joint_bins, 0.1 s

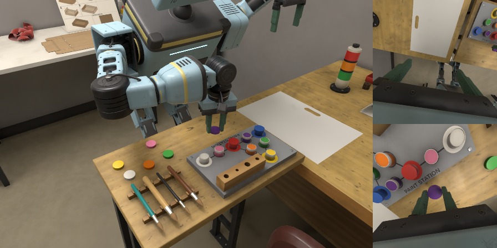R joints 122 28 -87 110 -87 94 -77, 447 -83 62, -1 -2 -100, -34 -94 2, 34. L joints 8 126 60 111 134 -103 52, 367 285 317, 0 0 -100, 0 -100 0, 110. Torso joints 358. Base. Camera 990 -563 610, -67 45 -59, 56 83 0

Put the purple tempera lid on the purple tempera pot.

129 116 129 110 128 129 122 0 128 128 128 128 128 128 128 255 128 128 128 128
